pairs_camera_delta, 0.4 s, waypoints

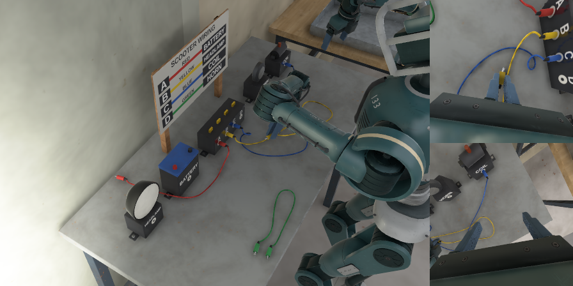R 428 -365 1581, -13 54 83, 79 -45 42, 88. L 196 -31 1512, -33 79 51, -58 -60 55, 11. Base. Camera 1133, 0 -68 -73

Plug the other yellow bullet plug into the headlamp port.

R: position x=+0 y=+0 z=-1 | L: position x=-57 y=+36 z=-71 rotation rx=-0.1 ry=+9.1 rz=+9.7 grip=-11
